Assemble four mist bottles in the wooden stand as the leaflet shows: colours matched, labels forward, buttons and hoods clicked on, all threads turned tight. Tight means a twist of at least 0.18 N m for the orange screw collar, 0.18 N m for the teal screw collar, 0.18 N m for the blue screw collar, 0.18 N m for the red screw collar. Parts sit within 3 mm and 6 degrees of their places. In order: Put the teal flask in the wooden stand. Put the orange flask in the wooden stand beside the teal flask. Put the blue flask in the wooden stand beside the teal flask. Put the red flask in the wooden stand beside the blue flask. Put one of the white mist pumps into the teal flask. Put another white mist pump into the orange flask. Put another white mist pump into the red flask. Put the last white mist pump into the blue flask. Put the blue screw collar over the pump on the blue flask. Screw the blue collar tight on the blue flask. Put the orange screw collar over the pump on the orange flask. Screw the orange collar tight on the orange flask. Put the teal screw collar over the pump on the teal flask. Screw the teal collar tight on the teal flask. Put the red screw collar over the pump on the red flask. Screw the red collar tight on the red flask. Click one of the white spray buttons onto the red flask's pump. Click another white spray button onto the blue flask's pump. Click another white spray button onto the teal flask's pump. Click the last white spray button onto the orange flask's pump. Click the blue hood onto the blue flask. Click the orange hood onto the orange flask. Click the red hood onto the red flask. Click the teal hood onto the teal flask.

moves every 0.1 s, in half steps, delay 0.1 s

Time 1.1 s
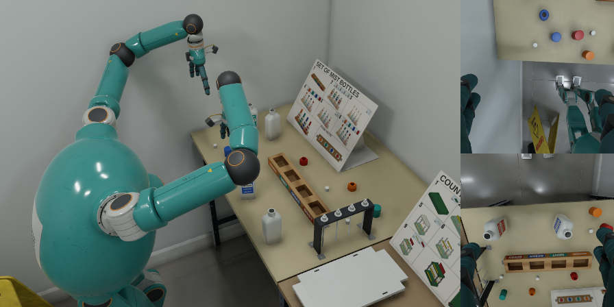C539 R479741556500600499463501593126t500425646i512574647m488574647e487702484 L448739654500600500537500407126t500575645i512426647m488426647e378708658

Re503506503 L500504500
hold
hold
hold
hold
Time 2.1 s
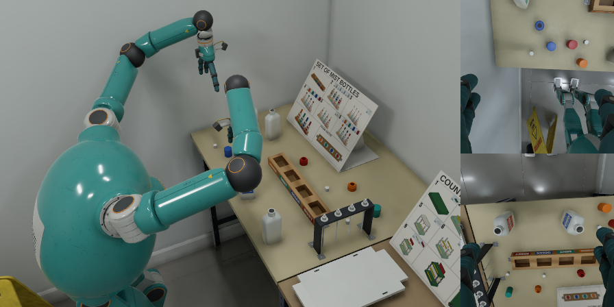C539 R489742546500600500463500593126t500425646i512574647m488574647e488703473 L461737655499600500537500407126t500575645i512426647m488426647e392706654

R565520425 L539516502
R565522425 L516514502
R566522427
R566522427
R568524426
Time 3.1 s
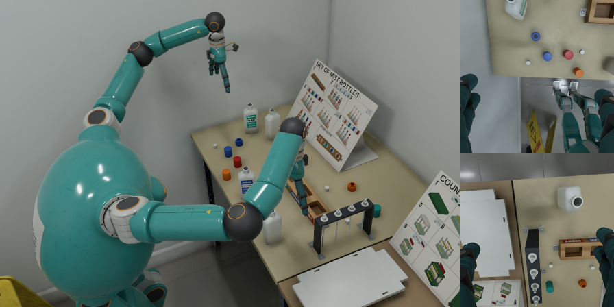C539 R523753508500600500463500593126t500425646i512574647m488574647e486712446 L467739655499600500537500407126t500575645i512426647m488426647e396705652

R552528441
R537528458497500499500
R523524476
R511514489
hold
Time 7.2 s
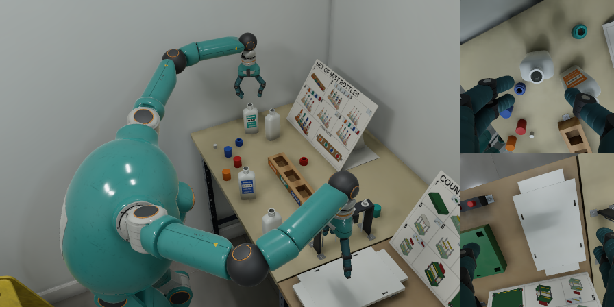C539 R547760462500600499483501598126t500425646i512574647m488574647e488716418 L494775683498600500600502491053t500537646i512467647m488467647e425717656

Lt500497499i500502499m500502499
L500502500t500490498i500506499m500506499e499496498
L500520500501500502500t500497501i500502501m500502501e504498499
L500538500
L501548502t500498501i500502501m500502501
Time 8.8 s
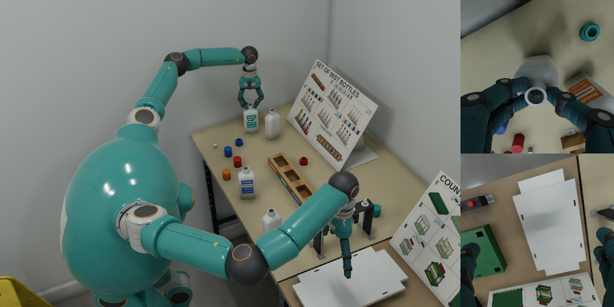C539 R547760462500600499483501598126t500425646i512574647m488574647e488716418 L493789684497600500600503491017t500518646i512485647m488484647e426720657

L500498500t500487494i500508496m500509496
L499480498500502500500t500490496i500506497m500507497
L500462494500506500500i500507498m500508498
L498454468500518500500t500490497
L497458441501528502500m500509497
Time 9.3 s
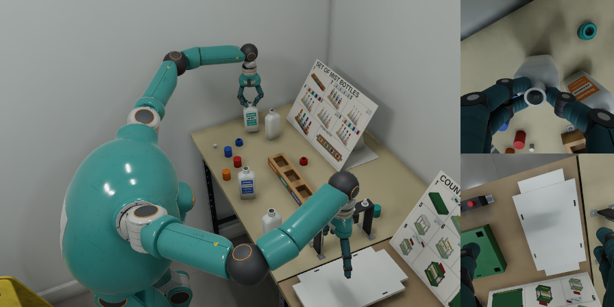C539 R547760462500600499483501598126t500425646i512574647m488574647e488716418 L493784682497600500599503487014t500516645i512485646m488484647e424718657

L496466418501534502500i500508497
L495480403500536500500
L499486397498536501500t500489495i500509496m500510496
L501490397498534501500t500487495m500511496
L509492396498536501500t500486494i500510496
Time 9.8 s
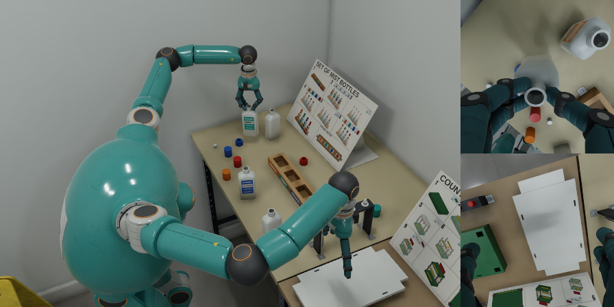C539 R547760462500600499483501598126t500425646i512574647m488574647e488716418 L492777661497600502591504459014t500517645i512486646m488485646e419715657

L516492397498536501500e525494492
L527490399498536501500e542494488
L534490401498536501500e554496483
L542492404498538501500e563502480
L551492410500538500500e571502473
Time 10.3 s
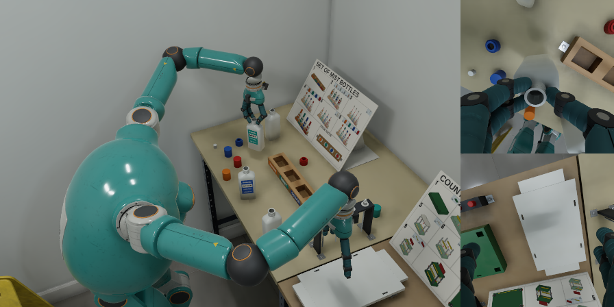C539 R547760462500600499483501598126t500425646i512574647m488574647e488716418 L499774631497600502570504429014t500516645i512486646m488485646e431714653

L559490415500536500500e577502466
L566490421498534501500e580502458
L572494425498534501500
L575494428499534498500
L571500434499534498500
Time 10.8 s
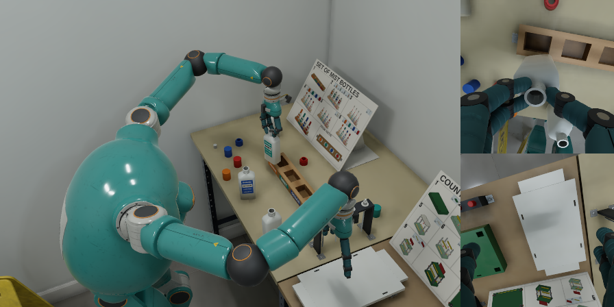C539 R547760462500600499483501598126t500425646i512574647m488574647e488716418 L516772609498600502542503409014t500516645i512486646m488485646e453715641

L565502441499532498500
L548510458499526498500
L529514474501518497500
L511510489502510499500
hold
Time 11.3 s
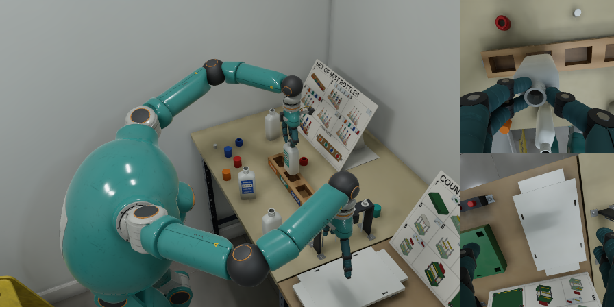C539 R547760462500600499483501598126t500425646i512574647m488574647e488716418 L529774597499600503520503402014t500516645i512486646m488485646e464717631

L501500502
hold
L500504500499498498500
L498516501499494498500
L496528501500490500500
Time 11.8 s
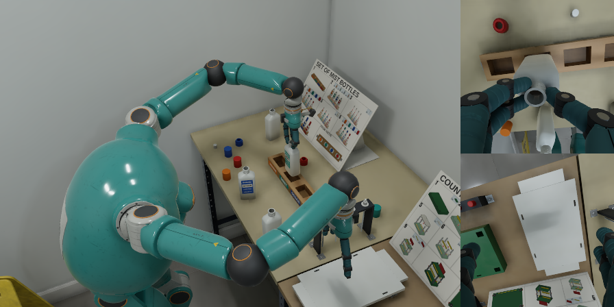C539 R547760462500600499483501598126t500425646i512574647m488574647e488716418 L529775597499600503519503402014t500516645i512486646m488485646e464718632

L496530501500490500500
L498528501
L500528500
L502530499
L503530501
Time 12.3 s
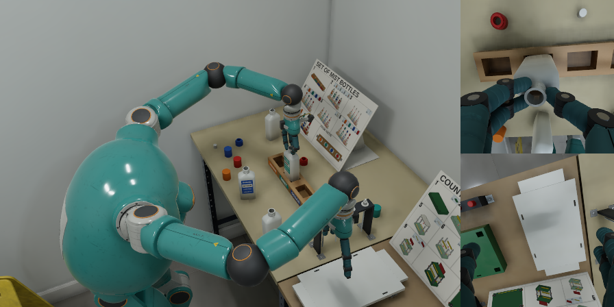C539 R547760462500600499483501598126t500425646i512574647m488574647e488716418 L528783597499600503525503403014t500516645i512486646m488485646e464722633

L503528501
L502518499
L500506500
hold
hold
Lt500490496i500507498m500509497
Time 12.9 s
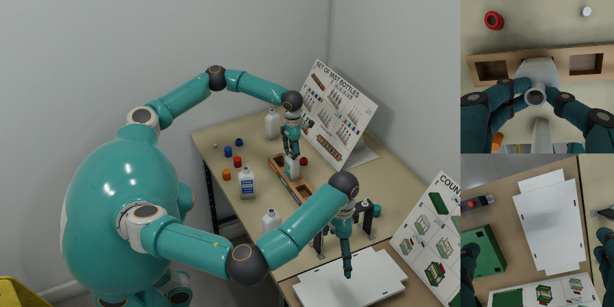C539 R547760462500600499483501598126t500425646i512574647m488574647e488716418 L529788597500600503525503403014t500516645i512486646m488485646e464724633

L500502500501502502500t500497499i500502499m500503499
L500498500t500501500i500499500m500499500
L500492500t500502500i500498500m500498500
L498478501t500503500i500497500m500497500
L500462504499504498500t500504500i500496500m500496500
L494456524500516500500t500512500i500487500m500487500
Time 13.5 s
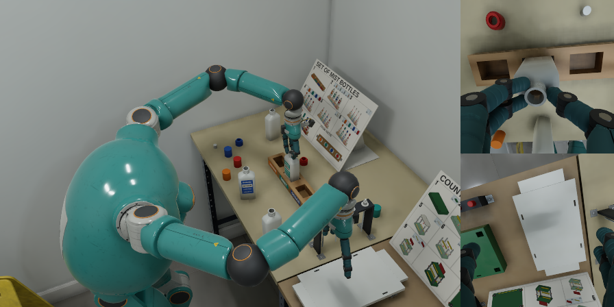C539 R547760462500600499483501598126t500425646i512574647m488574647e488716418 L529784597499600503524503403020t500520645i512483646m488482647e464722633

L489460549500528500500t500513500i500486500m500486500e475478523
L487468576500534500500i500488500e462482534
L482478593500538500500e459490537
L481486600498540501500e455498539
L481492600500538500500e457496534
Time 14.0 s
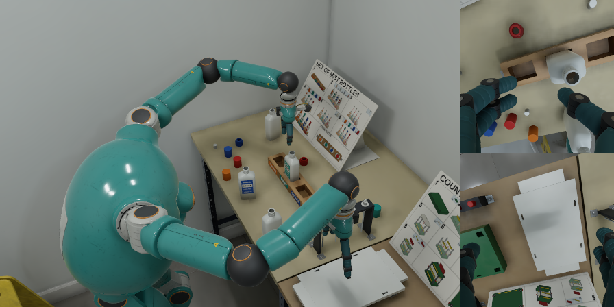C539 R547760462500600499483501598126t500425646i512574647m488574647e488716418 L526776615500600503495503400047t500533645i512469646m488468647e454718641

L479496600501536502500
L480494602500536500500
L480498602500538500500
L481496602502538499500
L481496600502538499500
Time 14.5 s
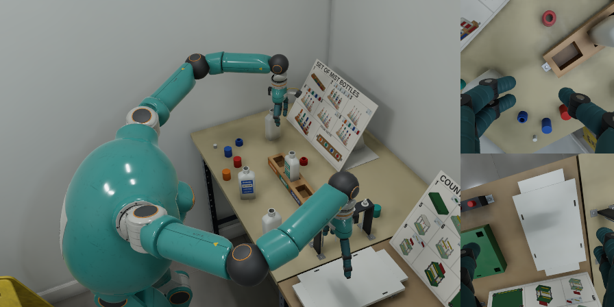C539 R547760462500600499483501598126t500425646i512574647m488574647e488716418 L520774643501600502462502408048t500533645i512468646m488468647e445718648

L481498600500536500500
L480504593501536502500
L484508581501534502500
L489512560502528499500
L493514537502520499500
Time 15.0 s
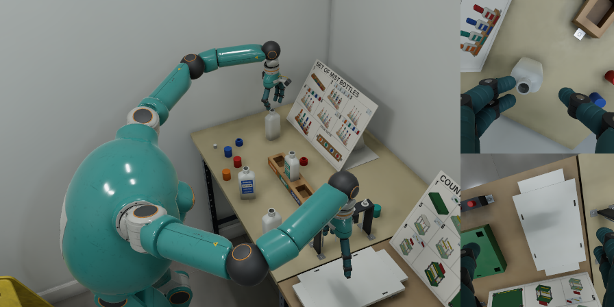C539 R547760462500600499483501598126t500425646i512574647m488574647e488716418 L516775667501600502434502425048t500533645i512468646m488468647e442721650

L496510519502510499500
hold
L500500500500500500500
hold
L502502499t500496500i500504500m500504500
L502518499t500495500i500505500m500505500
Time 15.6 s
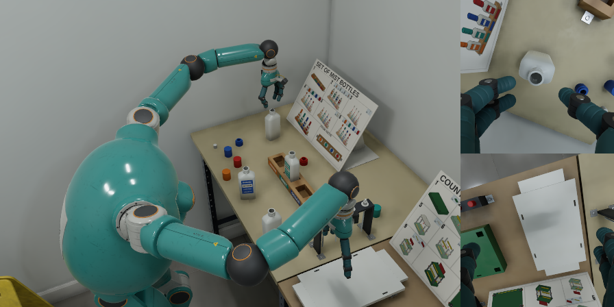C539 R547760462500600499483501598126t500425646i512574647m488574647e488716418 L515777671501600502429502429048t500533645i512468646m488468647e442721650

L502534499t500495500m500505500
L502542499t500495500i500505500m500505500
L502540499t500495500i500505500m500505500
L500532500t500495500m500505500
L500524500t500495500i500505500m500505500
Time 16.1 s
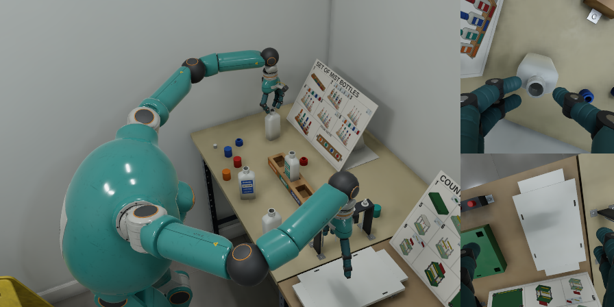C539 R547760462500600499483501598126t500425646i512574647m488574647e488716418 L515787671501600502429502429032t500525645i512476646m488476647e442725651

L500516500t500495500i500505500m500505500
L500510500t500495500m500505500
Lt500495500i500505500m500505500
Lt500495500i500504500m500505500
L500500500t500495500i500504500m500505500
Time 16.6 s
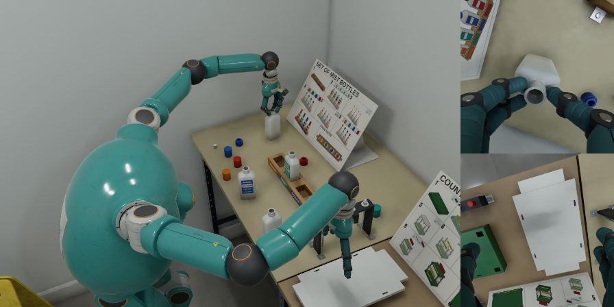C539 R547760462500600499483501598126t500425646i512574647m488574647e488716418 L515789670501600502429502429018t500518646i512482646m488482647e442726651

Lt500499500i500505500m500501500
L500498500t500497499i500501500m500502499
L500482500500498500500t500492497i500505498m500506498
L500464494500490500500t500487494i500508496m500510496
L504454471500470500500t500489496i500507497m500508497
L506454444500448500500i500507497m500508497e497470497
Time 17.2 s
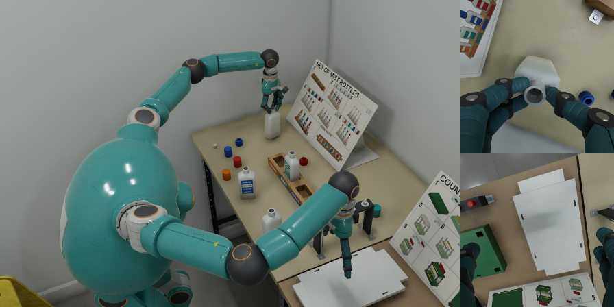C539 R547760462500600499483501598126t500425646i512574647m488574647e488716418 L515785670501600502432502427015t500516645i512484646m488484647e442725651

L508462422500436500500i500508498
L510470408500432500500t500490496m500509497
L512476403500432500500t500488495i500509497
L511482401498434501500t500487494i500511496m500511496
L508486400498434501500t500486494
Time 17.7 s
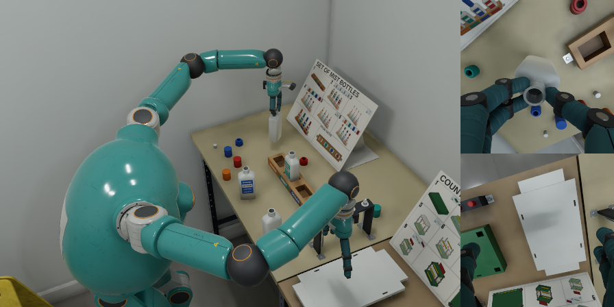C539 R547760462500600499483501598126t500425646i512574647m488574647e488716418 L518776649500600503481503402014t500516645i512484646m488484646e443719650

L510488399498434501500
L509492406500436500500t500487495
L509498417500440500500e526488479
L507506441498452501500
L504510466498466501500
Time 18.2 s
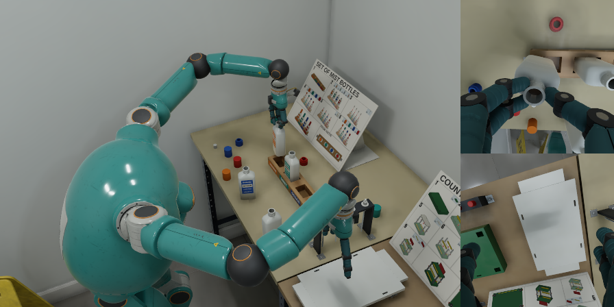C539 R547760462500600499483501598126t500425646i512574647m488574647e488716418 L520773622498600503543503410014t500515645i512484646m488484646e450716644

L501510487500482500500
hold
hold
L501514502498502501500
L501530502498504501500
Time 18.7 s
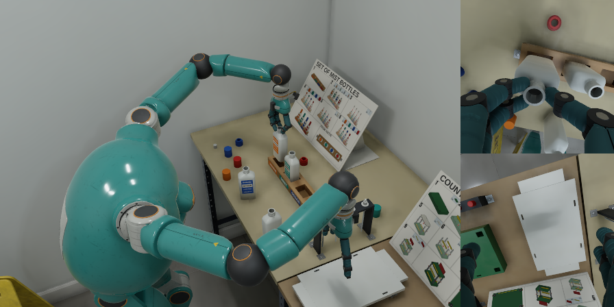C539 R547760462500600499483501598126t500425646i512574647m488574647e488716418 L520775619498600503553503415014t500515645i512484646m488484646e451716643

L501532502
L501526502
L500528500
L499530498
L499530498
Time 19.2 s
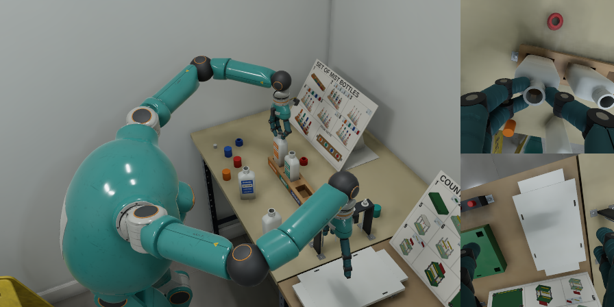C539 R547760462500600499483501598126t500425646i512574647m488574647e488716418 L520782620498600502552503414014t500515645i512484646m488485646e451720644

L499528498
L499518498
hold
hold
hold
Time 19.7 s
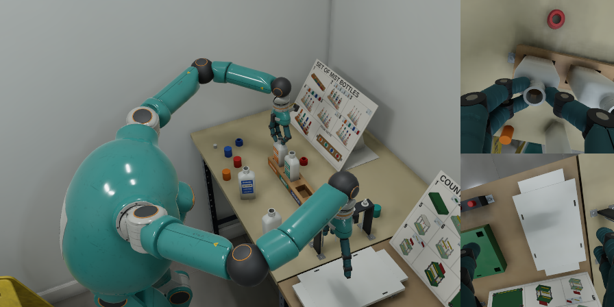C539 R547760462500600499483501598126t500425646i512574647m488574647e488716418 L520788619498600502552503414014t500515645i512484646m488485646e452722644

L500502500500502500500t500493497i500506498m500505498
Lt500499500i500500501m500500501
L500498500t500502500i500498500m500498500
L501492502t500502500i500497500m500497500
L501478502t500503499i500496499m500496499
L499466498500498500500t500508500i500492500m500492500
